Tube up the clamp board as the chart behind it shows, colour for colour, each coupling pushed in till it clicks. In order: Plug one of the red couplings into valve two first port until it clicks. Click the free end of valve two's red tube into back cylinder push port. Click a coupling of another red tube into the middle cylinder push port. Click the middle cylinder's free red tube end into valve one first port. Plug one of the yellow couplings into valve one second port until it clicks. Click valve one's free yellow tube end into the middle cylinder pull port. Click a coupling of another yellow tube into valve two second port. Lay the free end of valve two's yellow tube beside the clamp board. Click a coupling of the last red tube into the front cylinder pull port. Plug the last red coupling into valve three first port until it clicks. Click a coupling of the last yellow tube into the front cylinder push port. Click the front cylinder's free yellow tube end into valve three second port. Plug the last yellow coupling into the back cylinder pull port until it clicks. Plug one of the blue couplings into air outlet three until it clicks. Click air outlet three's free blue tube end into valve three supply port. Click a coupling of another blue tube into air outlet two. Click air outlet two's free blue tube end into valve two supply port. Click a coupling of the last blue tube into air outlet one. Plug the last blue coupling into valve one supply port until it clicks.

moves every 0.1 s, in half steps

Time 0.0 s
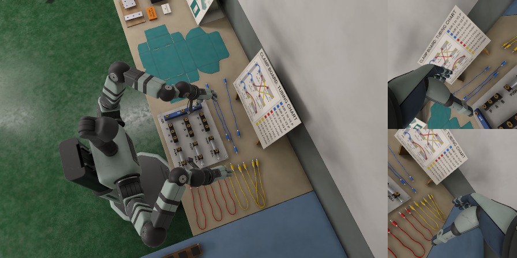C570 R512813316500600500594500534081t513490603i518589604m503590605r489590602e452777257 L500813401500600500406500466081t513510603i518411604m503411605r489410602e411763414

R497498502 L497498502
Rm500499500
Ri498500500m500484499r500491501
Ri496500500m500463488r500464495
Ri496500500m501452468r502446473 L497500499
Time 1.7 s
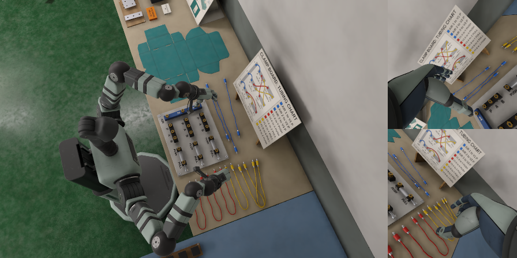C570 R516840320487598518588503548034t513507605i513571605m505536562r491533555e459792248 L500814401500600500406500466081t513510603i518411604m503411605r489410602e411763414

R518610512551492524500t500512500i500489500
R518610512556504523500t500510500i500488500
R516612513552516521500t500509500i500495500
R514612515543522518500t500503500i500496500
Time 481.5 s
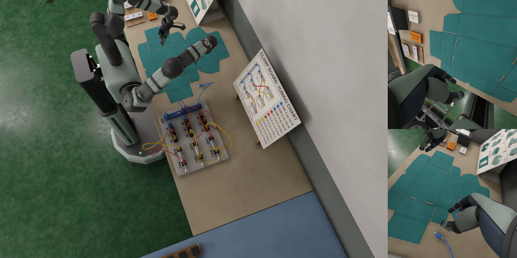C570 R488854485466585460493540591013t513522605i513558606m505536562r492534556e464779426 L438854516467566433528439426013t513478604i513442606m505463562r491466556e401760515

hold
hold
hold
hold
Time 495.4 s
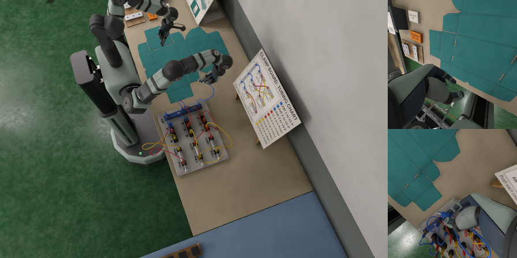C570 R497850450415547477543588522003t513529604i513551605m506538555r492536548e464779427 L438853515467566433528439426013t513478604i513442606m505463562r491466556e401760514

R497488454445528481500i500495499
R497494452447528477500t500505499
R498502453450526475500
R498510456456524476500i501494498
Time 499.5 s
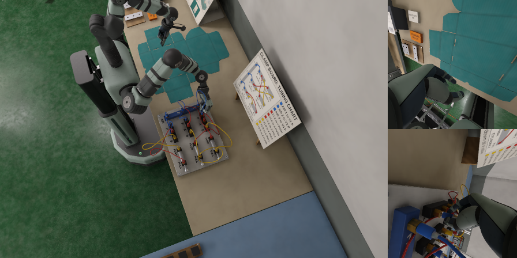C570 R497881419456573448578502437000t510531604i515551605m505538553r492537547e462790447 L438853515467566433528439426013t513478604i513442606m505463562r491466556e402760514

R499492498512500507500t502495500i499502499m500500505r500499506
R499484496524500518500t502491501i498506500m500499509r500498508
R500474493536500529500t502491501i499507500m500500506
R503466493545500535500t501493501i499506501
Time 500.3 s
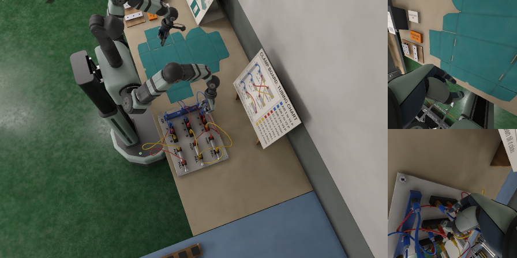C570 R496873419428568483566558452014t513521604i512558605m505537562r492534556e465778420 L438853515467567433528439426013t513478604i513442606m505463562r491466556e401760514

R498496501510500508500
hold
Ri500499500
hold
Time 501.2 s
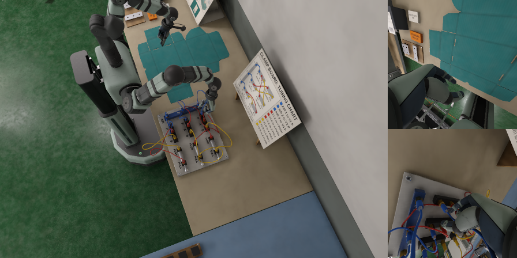C570 R496874419426566486564562455013t512522605i513557605m505537562r492534556e465778418 L438853515467566433528439426013t513478604i513442606m505463562r491466556e401760514

R497510499
R501512497
R502512496
R501514494
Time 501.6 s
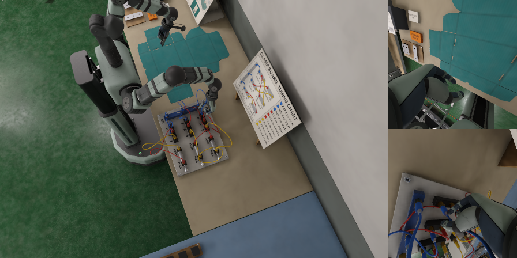C570 R496876419426566486564562454010t512522605i513551604m505537562r492534556e467780418 L438853515467566433528439426013t513478604i513442606m505463562r491466556e401760514

R499514496i499507502
R499514498i499510503
R497514499i498513504
R494514499i498517504
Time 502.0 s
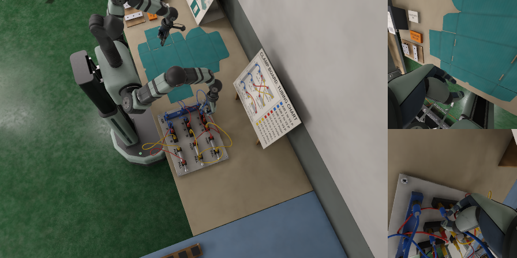C570 R497877418426566486564561454007t512522605i514545602m505537562r492534556e468781418 L438853515467567433528439426013t513478604i513442606m505463562r491466556e402760514

R493516500i497520504
R493516500i497523504
R493518500i497527504
R492520498t501500499i497530504
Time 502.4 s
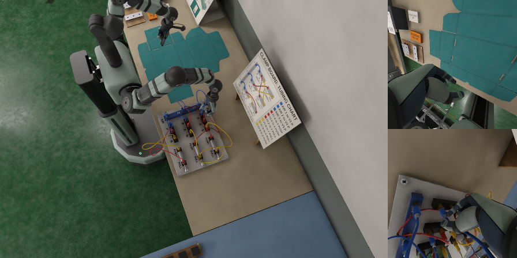C570 R498878418427567486564561454006t512522605i514544601m505537562r492534556e468781418 L438853515467566433528439426013t513478604i513442606m505463562r491466556e402760514

R490520499i497533504
R489520498i497535504
R487522499i497538504
R487524499i497541503
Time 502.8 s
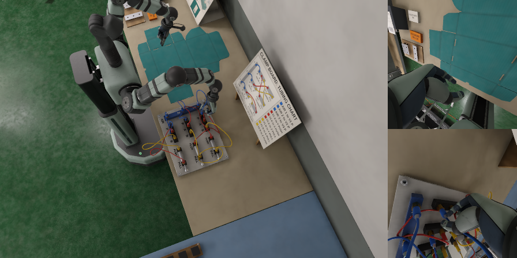C570 R498878418427567486565561454006t513522604i515544601m505537563r492534556e468782418 L438853515467566433528439426013t513478604i513442606m505463562r491466556e402760514

Rt500500501i497543503
Ri497544503
Ri497546502
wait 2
R487526494
R486526493
R485526491
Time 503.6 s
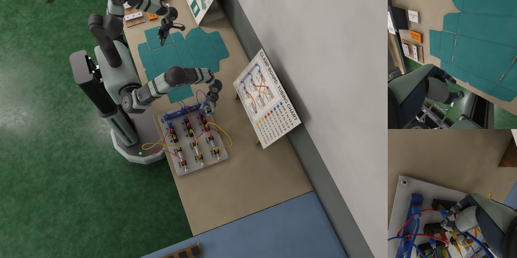C570 R498878419427567486565561454006t513521605i514544601m505537563r492534556e468782418 L438854515467566433528439426013t513478604i513442606m505463562r491466556e402760514

Ri498546502
hold
hold
hold
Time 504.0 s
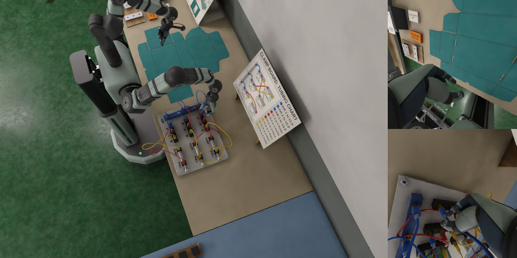C570 R498878418427567486565561454006t513521605i515544601m505537563r492534556e468781418 L438853515467566433528439426013t513478604i513442606m505463562r491466556e402760514

hold
R485524491
R485524488
R487522487
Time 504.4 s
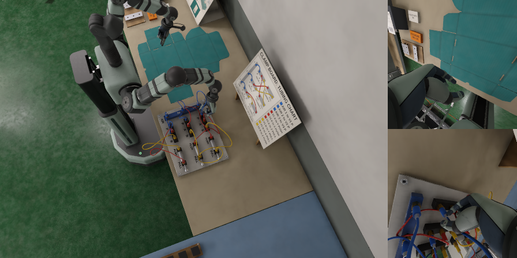C570 R497878418427567486565561455008t513522605i514547603m505537563r492534556e468781418 L438853515467566433528439426013t513478604i513442606m505463562r491466556e402760514

hold
hold
R501496504498500501500i497542500
R514470525500500500500t500497500i498545499
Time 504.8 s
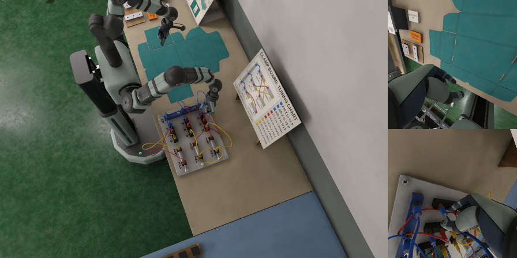C570 R498877419427567486565561454022t513522605i512576606m505537563r492534556e468781418 L438854515467566433528439426013t513478604i513442606m505463562r491466556e402760514

R527452545504492495500t500493500i499528496
R527436564508484490500t500492500i501489501
R512428581515474486500i501479503
R495428594518468484500i501480502
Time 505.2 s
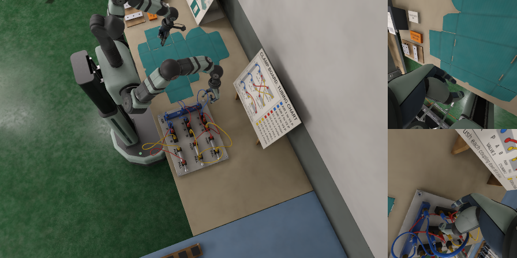C570 R503865432433572482573559467029t513515605i513577605m505537563r492534556e461776424 L439853515467566433528439426013t513478604i513442606m505463562r491466556e401760514

R477436601520466482500i500489500
R465446604520464482500
R460452600520466482500
R458456597518468484500
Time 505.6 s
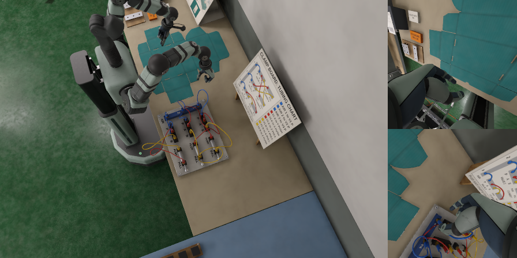C570 R497853454450583478586551496025t513513605i513566605m505537563r492534556e450767425 L438853515467566433528439426013t513478604i513442606m505463562r491466556e401760514

R463464582517472486500
R470470567514478488500
R478478550511484491500
R484486534507488493500
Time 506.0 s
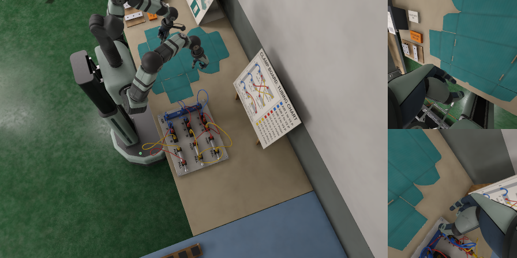C570 R491846471463590479589541518025t513513605i513566605m505537563r492534556e444764426 L438853515467566433528439426013t513478604i513442606m505463562r491466556e401760514

R490492518
hold
hold
hold
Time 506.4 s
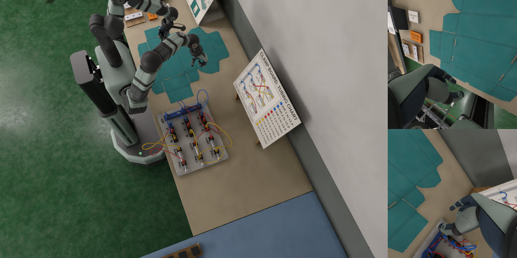C570 R490845473464591479589540519025t513513605i513566605m505537563r492534556e443764426 L438853515467566433528439426013t513478604i513442606m505463562r491466556e401760514

hold
R498500497
hold
R498500497
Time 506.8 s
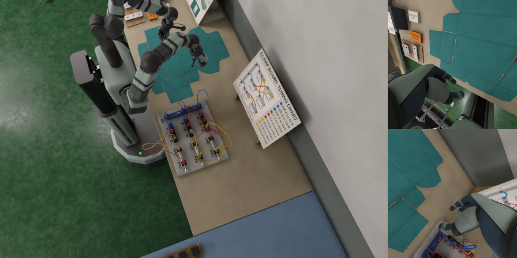C570 R490845472463591479589541519025t513513605i513566605m505537563r492534556e443764426 L438853515467566433528439426013t513478604i513442606m505463562r491466556e401760514

hold
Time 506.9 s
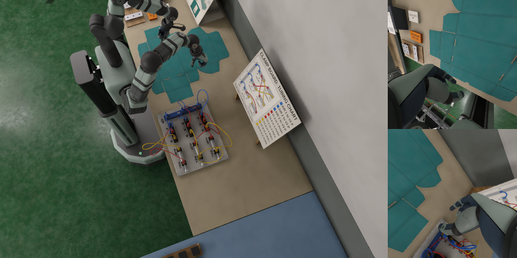C570 R490845472463591479589541519025t513513605i513566605m505537563r492534556e443764426 L438853515467566433528439426013t513478604i513442606m505463562r491466556e401760514

hold
hold
hold
hold
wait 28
done
